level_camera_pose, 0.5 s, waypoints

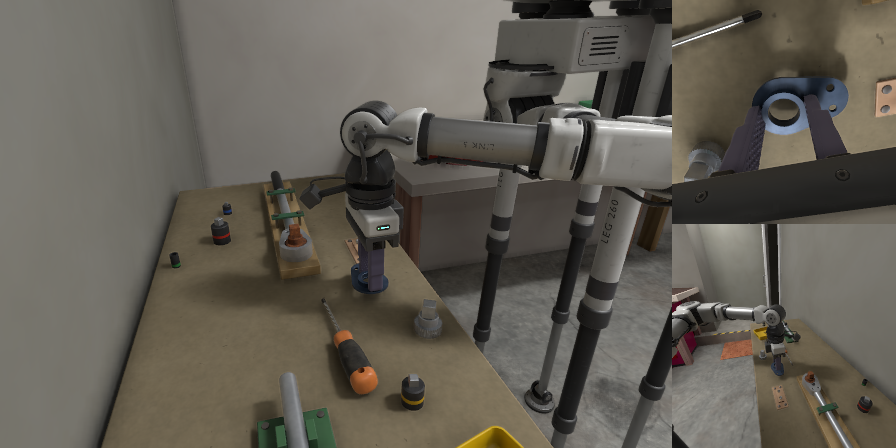R 40 356 552, 0 100 0, -23 0 97, 37. Camera 392, -2 44 90, 100 4 0
R510589388500600500477500597037

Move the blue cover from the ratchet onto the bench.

R510594388500600500477500597049
